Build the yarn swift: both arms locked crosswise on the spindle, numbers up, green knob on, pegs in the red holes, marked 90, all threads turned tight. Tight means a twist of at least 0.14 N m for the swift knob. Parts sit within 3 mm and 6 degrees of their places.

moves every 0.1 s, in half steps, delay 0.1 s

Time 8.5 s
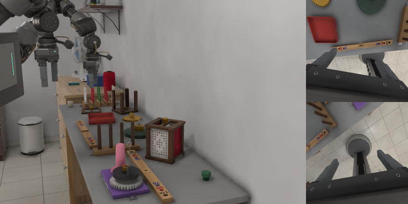C513 R404551540500600500500500400110e417468480 L422573653500600500501500400110e377468679

hold
Le500508507
Le497520518
Le499528526
L494506505500502500462e495532528
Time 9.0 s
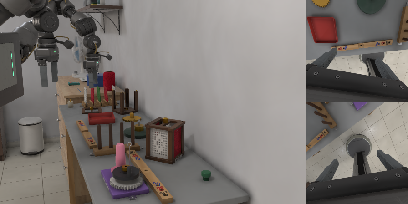C513 R404551540500600500500500400110e417469480 L422573653500600500501500400110e377471681

L483520517500506500500
L469538530500510500500
L457552543500516500500
L447564553500520500500
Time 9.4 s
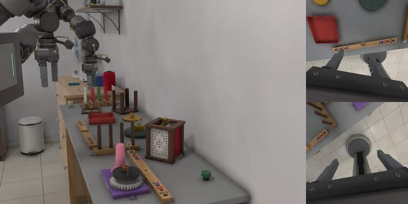C513 R404551540500600500500500400110e417469480 L418578657500600500496500400072e375475686

L440572560500522500500
L437576563500522500500
L436578565502522501500
L436578565503524500500
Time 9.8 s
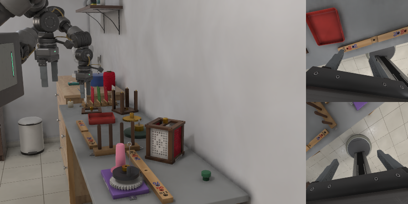C513 R404551540500600500500500400110e417469480 L407592669500600499481499402072e365488697

L436576562503524500500
L437574561500522500500
L442568557500520500500
L459558547502520501500
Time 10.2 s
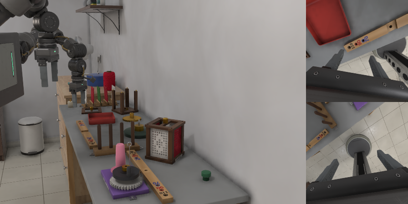C513 R404551540500600500500500400110e417469480 L394609682500600499465499406072e349505706

L489544526503522500500
L514530508503520500500
L524514497500514500500
L522504493
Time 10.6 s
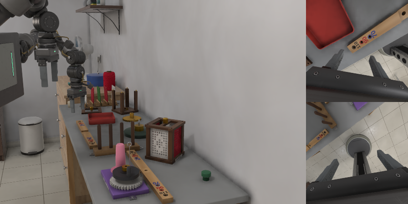C513 R404551540500600500500500400110e417469480 L393615685500600500454500411072e348509706

L519498491500504500500e504544505
L517498490e501550506
L519498491501504498500e499554504
L520500492500504500500
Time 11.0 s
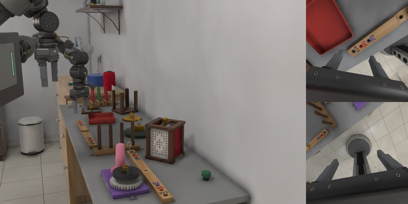C513 R404551540500600500500500400110e418468480 L397615684500600500451500413072e349520708

L520500492500506500500
L515500493
L515498493500504500500e508546499
L517498490500504500500e516532499
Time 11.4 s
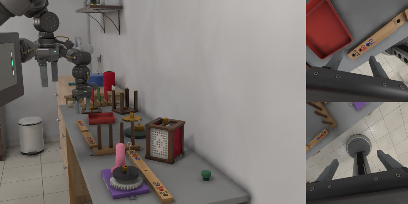C513 R404551540500600500500500400110e418468480 L400615683500600500449500414072e349529708

L521498488500506500500e523520499
L523500489500506500500e526510499
L524498490500506500500e526502499
L521498491500506500500e526500499
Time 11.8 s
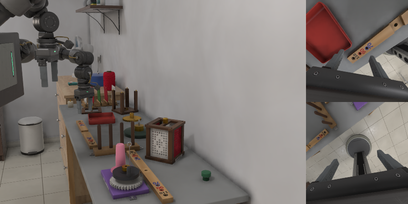C513 R404551540500600500500500400110e417469480 L404615681500600500445500416072e352533708

L521498491500506500500e526498499
L521498491500506500500e527498497
L521498491e524496497
L521498491500504500500
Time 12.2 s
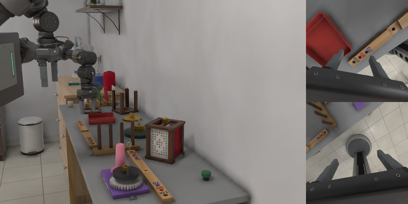C513 R404551540500600500500500400110e417468480 L409615678500600500442499419072e359533707

L521498491501506498500
L523500489500506500500
L544498480500512500500e553500488
L577498464500520500500e584492479
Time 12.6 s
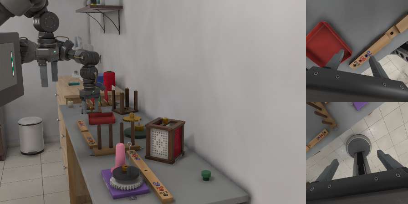C513 R404551540500600500500500400110e418468480 L413615677500600500439500421072e362534706

L604494454501526498500e613486465
L611496451502528501500e617482456
Re500498500 L612494450500528500500e615470449
Re500500497 L609496450500528500500e610460443
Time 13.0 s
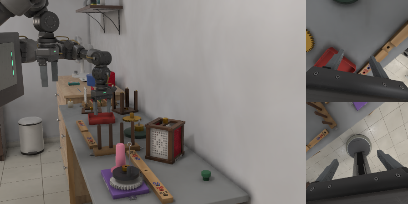C513 R404551540500600500500500400110e418468480 L432614668499600500426499432072e381531700

L607494454501528498500e604454434
L608494452501528498500e601452427
L611494451501528498500e596462421
L611494451500528500500e592478413
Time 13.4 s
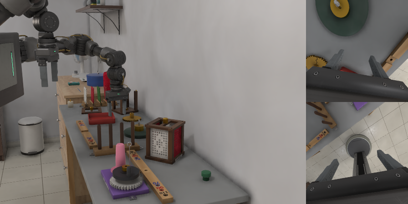C513 R404551540500600500500500400110e417468480 L453613659500600500415500447072e401523687

L604496454500526500500e580496415
L596496458500524500500e573502412
L579496465500520497500e556498425
L561498473500516497500e541500439
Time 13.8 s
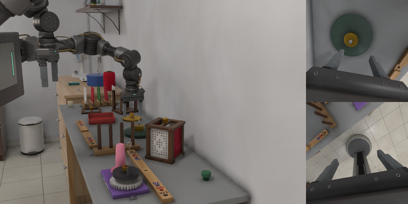C513 R404551540500600500500500400110e417468480 L473613650499600500407499463072e418521670

L537498482501510498500e525502461
L516500492
hold
hold
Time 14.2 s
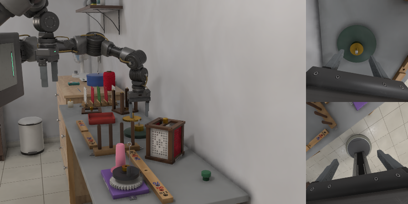C513 R404551540500600500500500400110e417468480 L480612647500600500405500469072e424521661

hold
hold
L500516500
L500532500
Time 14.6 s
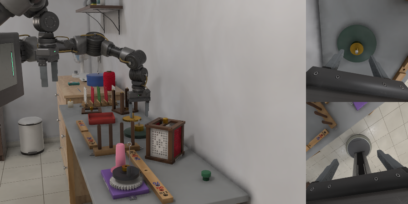C513 R404551540500600500500500400110e417468480 L480612647500600501405500468072e424521661

L500546500
L500548500
L500550500498500499500
L498550499
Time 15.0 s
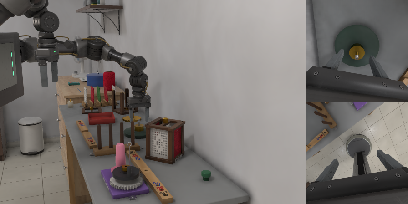C513 R404551540500600500500500400110e417468480 L480621647500600500405500468072e425526660

L500544500
L500536500
L500522500500500500500
hold
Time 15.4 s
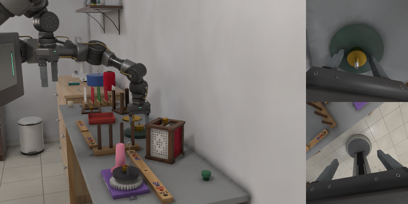C513 R404551540500600500500500400110e417468480 L480630647500600500405500468072e426533658

hold
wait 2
L500500500500500500460
L500500500500500500460
L500500500500500500460
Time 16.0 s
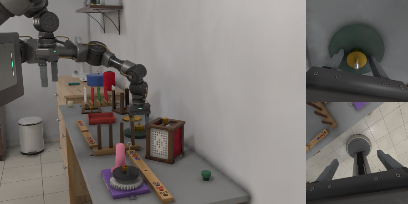C513 R404551540500600500500500400110e417468480 L480630647500600500405500468072e426533658

hold
L500500500500500500460
L498500499500500500490
L500500500500500500490
L500500500500500500490
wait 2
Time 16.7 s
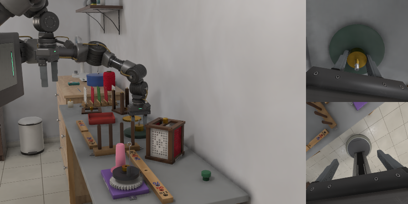C513 R404551540500600500500500400110e417468480 L480630647500600500405500468048e426533658

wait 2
L499492502
L499486502
L499484502
L497484500
L483484496
